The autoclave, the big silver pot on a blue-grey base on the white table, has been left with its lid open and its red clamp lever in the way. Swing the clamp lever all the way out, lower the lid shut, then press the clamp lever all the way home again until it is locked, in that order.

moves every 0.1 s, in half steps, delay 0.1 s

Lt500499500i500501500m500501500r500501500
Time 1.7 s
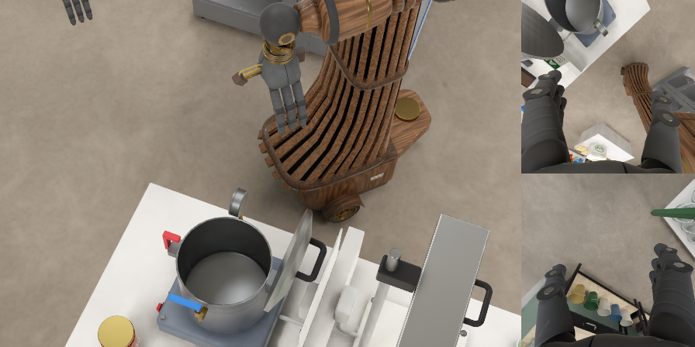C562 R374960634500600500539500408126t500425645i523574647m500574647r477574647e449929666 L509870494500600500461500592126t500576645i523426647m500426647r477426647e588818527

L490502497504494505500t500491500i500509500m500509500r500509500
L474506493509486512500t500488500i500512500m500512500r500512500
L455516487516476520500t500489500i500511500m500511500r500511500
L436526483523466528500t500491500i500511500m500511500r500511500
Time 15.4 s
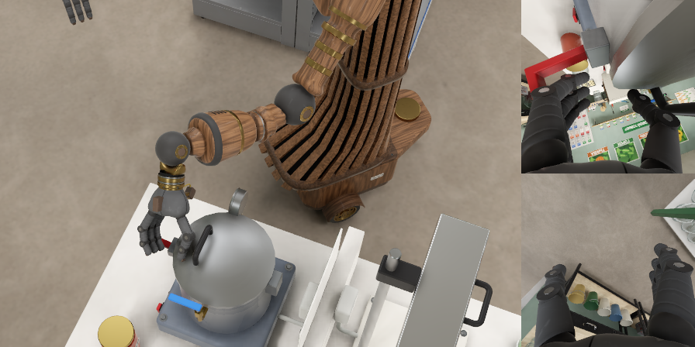C562 R374960634500600500539500408126t500425645i523574647m500574647r477574647e449929666 L448951445493567426585465460057t500539645i523465646m500465646r477465646e521937532

L498488511496498495500
L493470526493496488500t500497500
L484458544488496485500t500499500
L476460562485496482500
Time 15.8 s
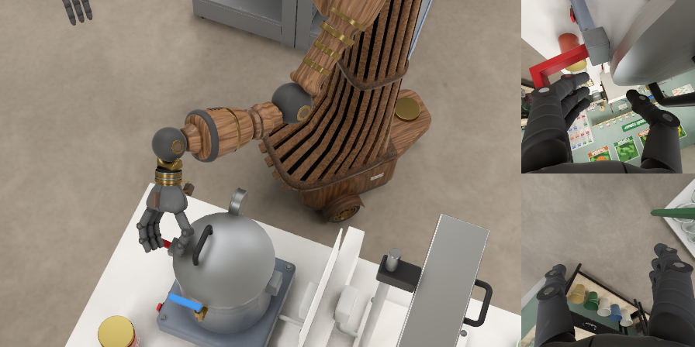C562 R374960634500600500539500408126t500425645i523574647m500574647r477574647e449929666 L448949447497565424583460462055t500537645i523465646m500465646r477465646e519937535

L471478566486494480500t500501500
L465494562486494480500
L463516550484494480500
L464532535484494480500
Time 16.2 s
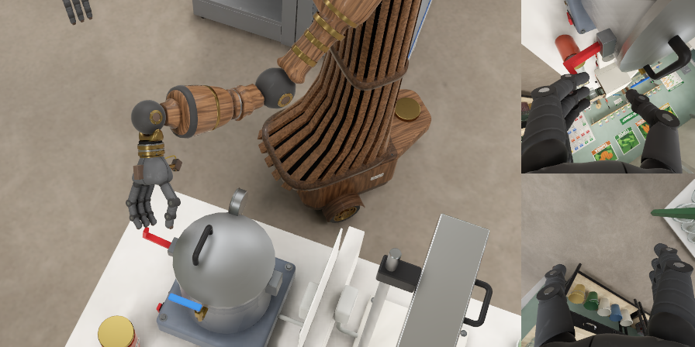C562 R374960635500600500539500408126t500425645i523574647m500574647r477574647e449929666 L442943461508556418577444470055t500537645i523465646m500465646r477465646e509937546

L470544517485496478500
L479550506486496480500
L490548495487496481500
L501540485487496483500
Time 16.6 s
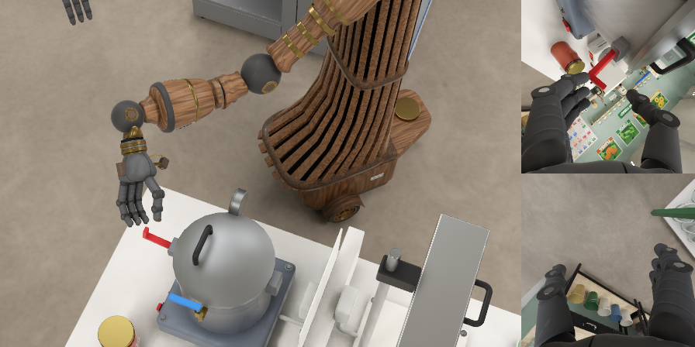C562 R374960634500600500539500408126t500425645i523574647m500574647r477574647e449929666 L435952465520544413568430480055t500537645i523465646m500465646r477465646e501933553

L513530478491498488500
L521520477496500495500
L521504482499500498500
L519486489
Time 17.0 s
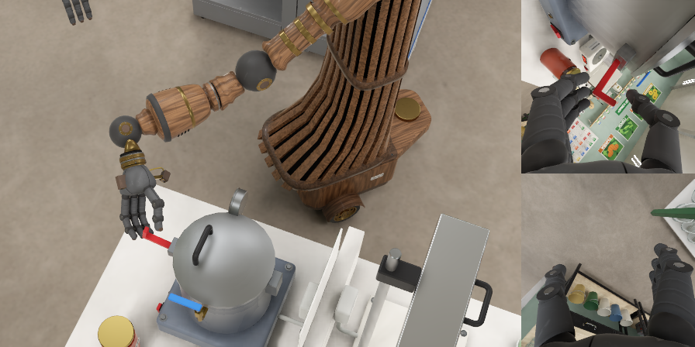C562 R374960634500600500539500408126t500425645i523574647m500574647r477574647e449929666 L437959461525536410562422486055t500537645i523465646m500465646r477465646e499930552

L512470493
L509462497502498499500
L515452495m500507499
L520444491501498502500m500514499
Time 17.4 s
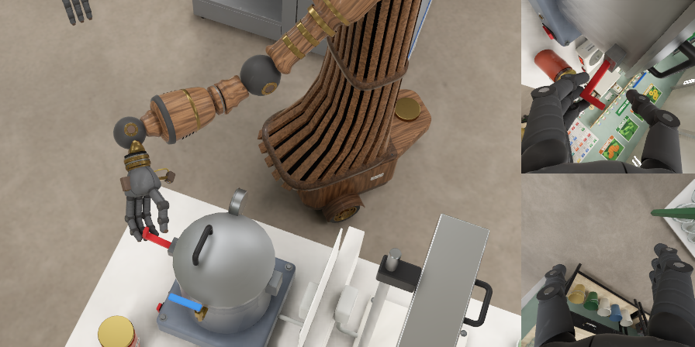C562 R374960634500600500539500408126t500425645i523574647m500574647r477574647e449929666 L440955459526537411561422485066t500537645i523465646m500453647r477464646e501932551

L529444487501496502500m500521499r500501500
L539448484i500505500m500526499
L544458482498496501500i500509499m500529498
L548472480i500514499m500532498
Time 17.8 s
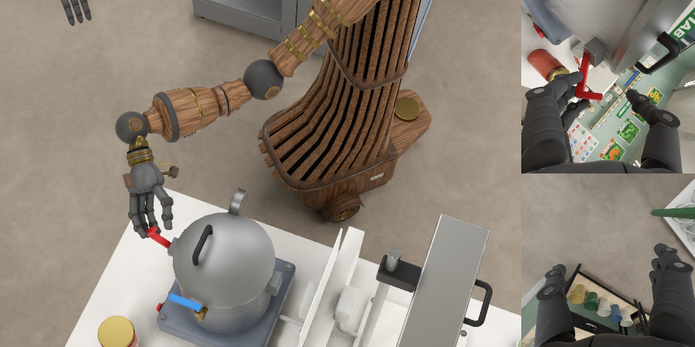C562 R374961634500600500539500408126t500425645i523574647m500574647r477574647e449929666 L444947458527539412561422484072t500537645i523454647m500447646r477464647e504935549

L550484480i500518499m500533497
L550490480i500521499m500532496
L547494478i500523498m500529495
L546496479i500525498m500526495
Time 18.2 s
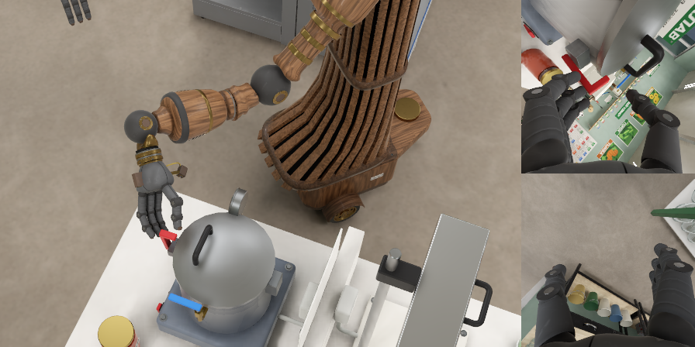C562 R374961635500600500539500408126t500425645i523574647m500574647r477574647e449929666 L449944456526540412563424484058t500537645i523453647m500461647r477464647e509938547

L544496480i500527497m500526494
Li500517498
Li500496501m500532494
Li500489502m500535494
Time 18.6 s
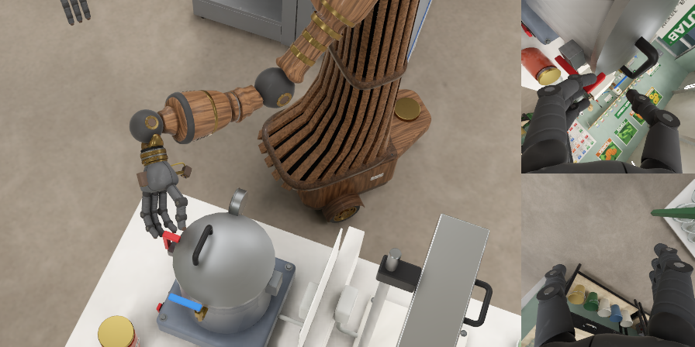C562 R373961635501600500539500408126t500425645i523574647m500574647r477574647e449929666 L451943455525541412564425483064t500537645i523476644m500456646r477464647e511939546

L528506483t500505500i500485502m500533495r500496500
L514504491t500513500i500481501m500526498r500487500
L498500501t500521500i500477500m500516501r500479500
L478490516t500524501i500477500m500507503r500478500
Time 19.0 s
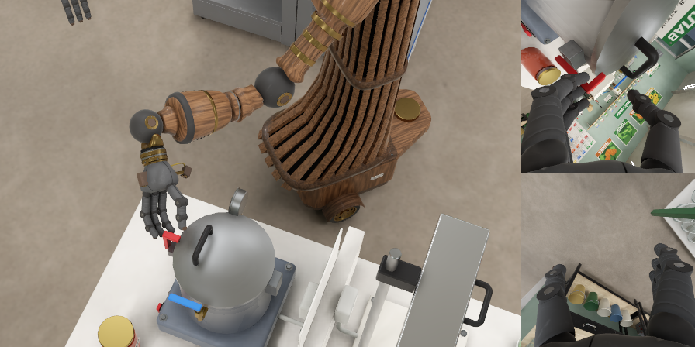C562 R373961635500600500539500408126t500425645i523574647m500574647r477574647e449929666 L451943456526540412563424484065t500540645i523462647m500458646r477461647e510939546

L462474535t500530500i500465498m500487507r500472500
L453464553t500520501i500476499m500473504r500480500
L456456559t500513499i500488499m500468498
L470448558t500507498m500477494
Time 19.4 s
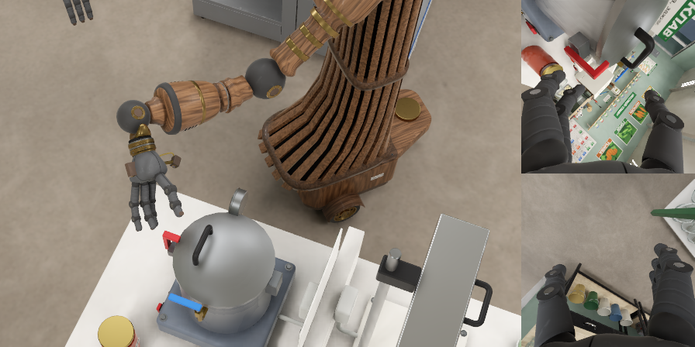C562 R375960634500600500539500408126t500425645i523574647m500574647r477574647e449929666 L444939462528539412561422485103t500570646i523426646m500450653r477429647e502934551

R502498499 L484442555t500504499m500485495
L495440551t500502499m500492497
L500440547
L503452537
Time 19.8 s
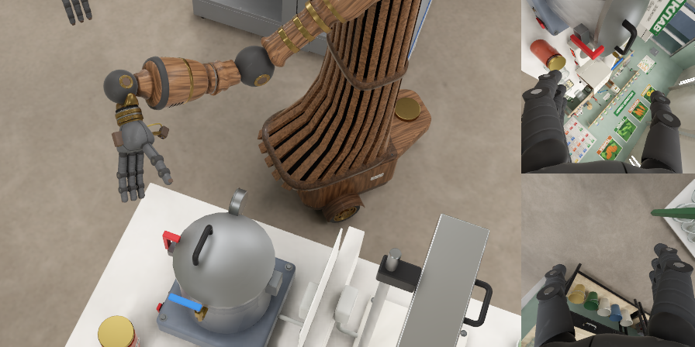C562 R374960634500600500539500408126t500425645i523574647m500574647r477574647e449929666 L439926474528538412561422485126t500576645i523426647m500428648r477426647e497932558

L501466527
L500482513
L501494502
hold
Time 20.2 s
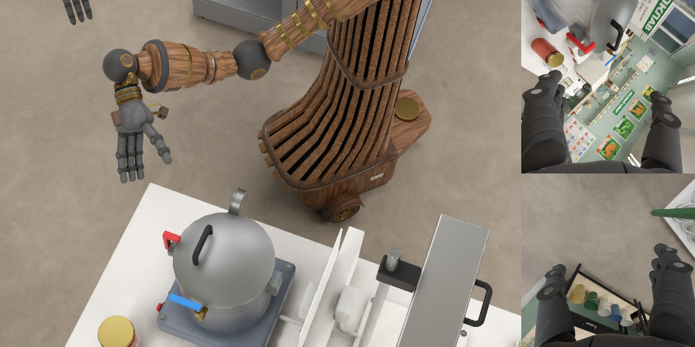C562 R374960635500600500539500408126t500425645i523574647m500574647r477574647e449929666 L439919481528538412561422485126t500575645i523426647m500426647r477426647e496931561

hold
hold
hold
hold
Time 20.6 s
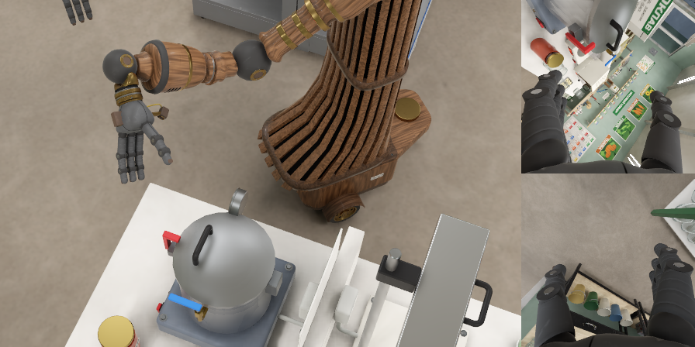C562 R375960634500600500539500408126t500425645i523574647m500574647r477574647e449929666 L439919480528538412561422486126t500575645i523426647m500426647r477426647e495931561

hold
hold
hold
hold
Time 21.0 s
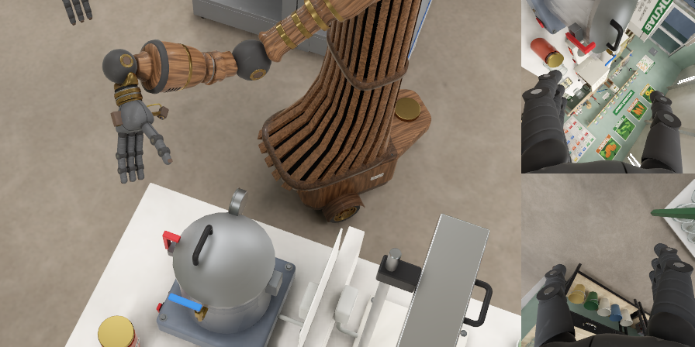C562 R374960634500600500539500408126t500425645i523574647m500574647r477574647e449929666 L439919480528538412561422486126t500575645i523426647m500426647r477426647e495931561

hold
hold
hold
hold
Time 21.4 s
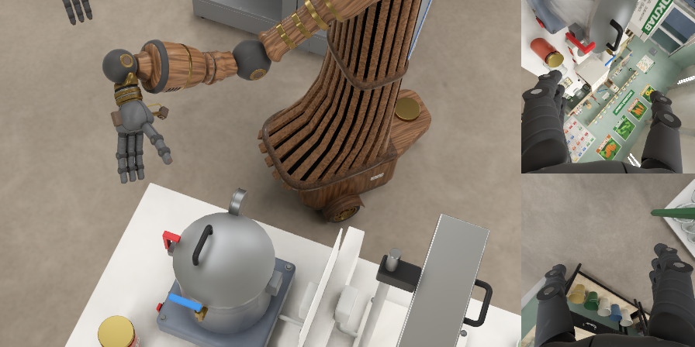C562 R374960634500600500539500408126t500425645i523574647m500574647r477574647e449929666 L439919480528538412561422486126t500575645i523426647m500426647r477426647e495931561

hold
hold
hold
hold
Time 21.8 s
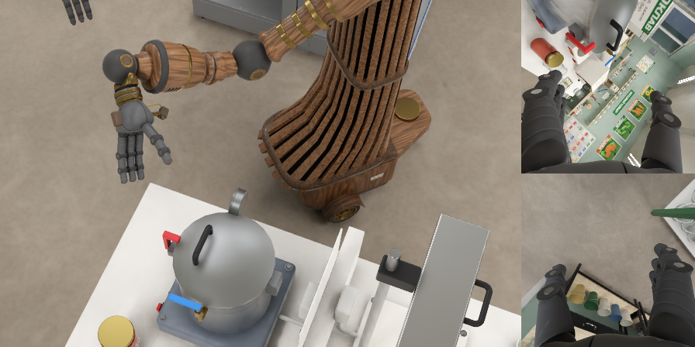C562 R374960634500600500539500408126t500425645i523574647m500574647r477574647e449929666 L439919480528538412561422486126t500575645i523426647m500426647r477426647e495931561

done
